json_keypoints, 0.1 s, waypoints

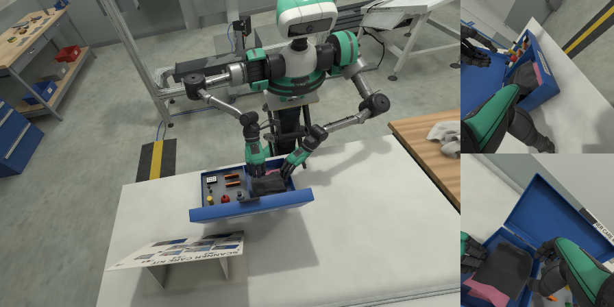R 479 -285 1021, 0 -1 -100, 100 -1 0, 42, tips 14 18 124, 21 75 125, 4 75 125, -13 76 122, -27 78 109. L 440 -117 887, 23 0 -97, -16 99 -4, 96, tips 15 12 123, 21 -106 124, 4 -106 125, -13 -106 122, -28 -103 103. Base. Camera 974 -364 1781, -62 -4 -78, 12 98 -14
{"right": {"points": [479.0, -284.6, 1140.6, 447.8, -285.0, 1020.6, 509.9, -285.7, 1020.6], "thumb": [14.4, 18.2, 124.0], "index": [20.9, 75.5, 125.3], "middle": [3.8, 75.0, 125.3], "ring": [-12.7, 75.7, 121.8], "little": [-27.4, 77.7, 109.2]}, "left": {"points": [411.9, -117.2, 1003.7, 430.5, -59.7, 884.9, 448.9, -174.1, 889.0], "thumb": [15.1, 12.3, 122.7], "index": [21.2, -105.6, 124.3], "middle": [3.8, -106.3, 125.3], "ring": [-12.7, -106.1, 122.0], "little": [-27.6, -103.1, 102.9]}, "base": [0.0, 0.0, 0.000]}

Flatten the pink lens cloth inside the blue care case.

{"right": {"points": [479.3, -284.7, 1141.0, 448.5, -285.1, 1021.0, 510.0, -285.9, 1020.9], "thumb": [14.6, 18.2, 124.0], "index": [20.8, 75.5, 125.3], "middle": [3.8, 75.1, 125.2], "ring": [-12.9, 75.6, 121.1], "little": [-27.7, 78.1, 108.8]}, "left": {"points": [411.9, -118.8, 997.3, 430.4, -61.3, 878.5, 448.8, -175.8, 882.6], "thumb": [15.1, 12.6, 123.5], "index": [21.2, -106.1, 124.3], "middle": [3.9, -106.5, 125.3], "ring": [-12.7, -106.3, 122.0], "little": [-27.9, -103.8, 102.5]}, "base": [0.2, 0.0, 0.000]}
